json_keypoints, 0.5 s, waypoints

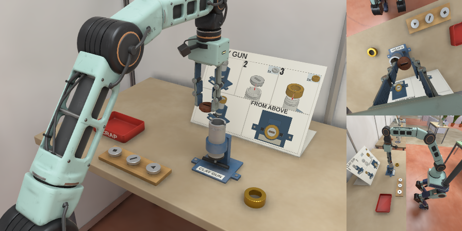R 586 126 228, 0 0 -100, -16 99 0, 44. Base. Camera -74 -488 672, 58 66 -48, 75 -66 -2
{"arm": {"points": [586.5, 126.3, 348.5, 591.5, 94.9, 228.5, 581.5, 157.9, 228.5]}, "base": [0.0, 0.0, 0.000]}

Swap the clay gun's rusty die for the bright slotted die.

{"arm": {"points": [540.9, 305.4, 305.3, 549.8, 279.8, 185.3, 538.5, 333.1, 185.4]}, "base": [-0.1, -0.2, 0.000]}
